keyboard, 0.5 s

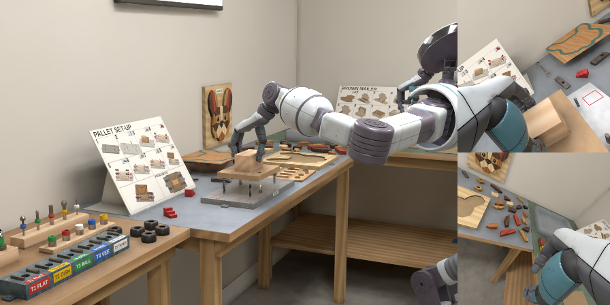R 817 332 2838, 0 100 -1, -63 1 77, 14, tips 22 34 153, 23 82 155, 8 55 93. L 70 416 2180, -1 100 0, 90 1 -45, 52, tips 20 -22 153, 33 -94 155, 9 -94 155. Base. Camera 555, 0 18 98, 100 1 0

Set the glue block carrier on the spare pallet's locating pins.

L> d4 f19 w2 q1 x15
